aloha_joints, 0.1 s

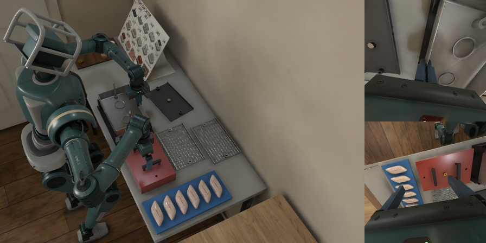R joints 51 102 -35 133 -73 96 -144, 271 -375 1030, 0 0 -100, 0 100 0, 110. L joints 75 18 -83 100 76 -95 -10, 411 14 887, 0 1 -100, -100 1 0, 3. Torso joints 378. Base. Camera -24 -1195 2319, 31 55 -78, 89 -46 3
[1.307, 0.310, -1.450, 1.738, 1.326, -1.657, -0.174, 0.03, 0.889, 1.783, -0.618, 2.330, -1.279, 1.680, -2.513, 1.00, 0.378, 0.000, 0.000, 0.000]

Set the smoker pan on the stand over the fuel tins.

[1.307, 0.312, -1.453, 1.745, 1.317, -1.654, -0.169, 0.18, 0.889, 1.782, -0.618, 2.330, -1.279, 1.681, -2.513, 1.00, 0.378, 0.000, 0.000, 0.000]
